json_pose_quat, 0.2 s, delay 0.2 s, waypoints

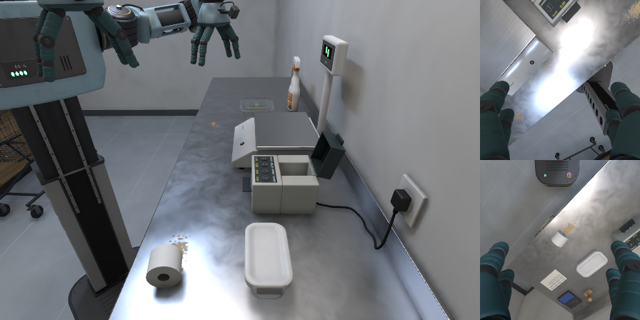R 444 27 1347, 0 0 -100, 0 100 0, 112, tips 19 -66 131, 19 66 131, -19 66 131, -19 -66 131. L 327 391 1296, 0 0 -100, 0 -100 0, 112, tips 19 65 131, 19 -65 131, -19 -65 131, -19 65 131. Camera 953 -109 1440, -62 58 -52, 69 72 -1
{"right": {"position": [0.444, 0.027, 1.347], "rotation": [0.001, 0.000, -1.000, 0.001], "gripper": 0.112, "thumb": [0.019, -0.066, 0.131], "index": [0.019, 0.066, 0.131], "middle": [-0.019, 0.066, 0.131], "ring": [-0.019, -0.066, 0.131]}, "left": {"position": [0.327, 0.391, 1.296], "rotation": [0.001, 1.000, 0.000, 0.000], "gripper": 0.112, "thumb": [0.019, 0.065, 0.131], "index": [0.019, -0.065, 0.131], "middle": [-0.019, -0.065, 0.131], "ring": [-0.019, 0.065, 0.131]}}

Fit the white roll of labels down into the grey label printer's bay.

{"right": {"position": [0.444, -0.024, 1.348], "rotation": [0.000, 0.000, -1.000, 0.000]}, "left": {"position": [0.319, 0.358, 1.247], "rotation": [0.000, 0.999, 0.048, 0.008], "gripper": 0.061, "thumb": [0.019, 0.038, 0.135], "index": [0.019, -0.024, 0.134], "middle": [-0.019, -0.024, 0.134], "ring": [-0.019, 0.024, 0.134]}}
